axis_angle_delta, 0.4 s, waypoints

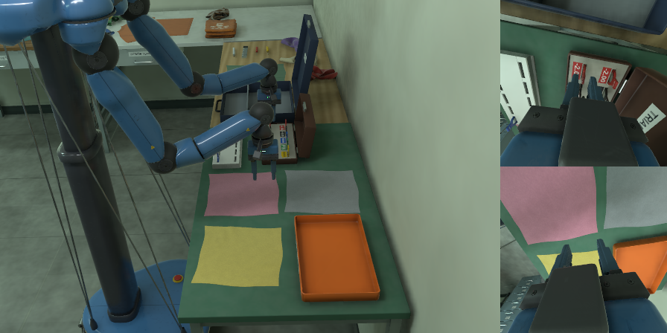R 489 -79 142, 0 0 -100, 100 1 0, 50. L 515 434 73, 0 1 -100, 100 0 0, 20. Base. Camera 505 -1400 1070, -4 83 -56, 100 1 -5

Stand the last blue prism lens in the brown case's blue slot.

left position: -2.1 -2.4 2.7; rotation: -0.79 0.60 -0.15 0.1
base: 0.0 0.0 0.0
